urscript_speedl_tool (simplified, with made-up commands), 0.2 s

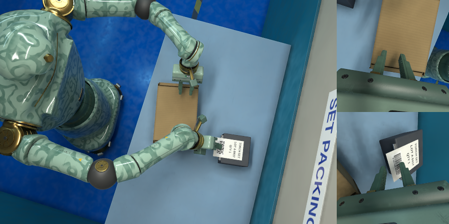R 170 1157 81, 64 76 -10, 76 -65 -11, 32. L 56 1113 294, -4 89 -46, -100 0 9, 30. Base. Camera 1241, -1 98 19, 100 1 0

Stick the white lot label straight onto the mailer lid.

right: speedl(in_tool([0.000, 0.050, 0.003, 0.02, 0.00, 0.00]), a=5)
right: rq_move(181)
left: speedl(in_tool([0.000, 0.000, 0.000, 0.00, 0.00, 0.00]), a=5)
left: rq_move(186)
set_base([0.000, 0.000, 0.00])
